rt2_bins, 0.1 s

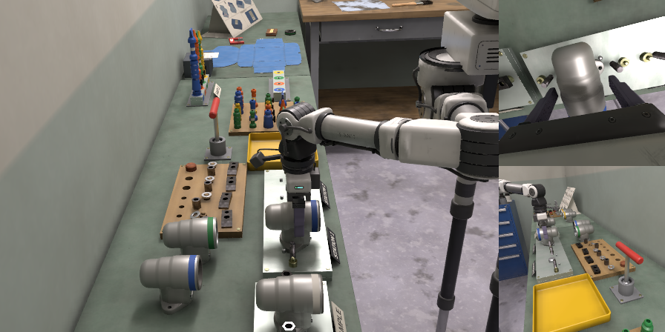R 567 130 86, 1 0 -100, 1 -100 0, 92. Base. Camera 600 1145 746, 6 -88 -46, -100 -4 -5

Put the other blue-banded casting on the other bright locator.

0 128 128 134 128 128 128 42 128 128 128
